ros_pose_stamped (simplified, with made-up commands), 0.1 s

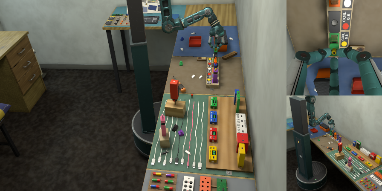R 396 -79 136, 0 -2 -100, -71 71 -1, 14, tips 0 -16 151, 13 7 151, -13 7 151. Base. Camera -112 -1834 1148, -1 79 -61, 99 -7 -10
pose: {position: {x: 0.3961, y: -0.0795, z: 0.1356}, orientation: {x: 0.384, y: -0.923, z: 0.008, w: 0.005}}
gripper: {position: 0.0138}
thumb: {thumb_x: 0.0000, thumb_y: -0.0162, thumb_z: 0.1514}
index: {index_x: 0.0125, index_y: 0.0072, index_z: 0.1506}
middle: {middle_x: -0.0129, middle_y: 0.0075, middle_z: 0.1511}
base: {forward: 0.0000, left: 0.0000, turn_left: 0.000}

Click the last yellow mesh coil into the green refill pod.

pose: {position: {x: 0.3960, y: -0.0794, z: 0.1379}, orientation: {x: 0.384, y: -0.923, z: 0.008, w: 0.005}}
gripper: {position: 0.0205}
thumb: {thumb_x: 0.0000, thumb_y: -0.0192, thumb_z: 0.1524}
index: {index_x: 0.0165, index_y: 0.0092, index_z: 0.1526}
middle: {middle_x: -0.0156, middle_y: 0.0093, middle_z: 0.1519}
base: {forward: -0.0002, left: 0.0000, turn_left: -0.001}
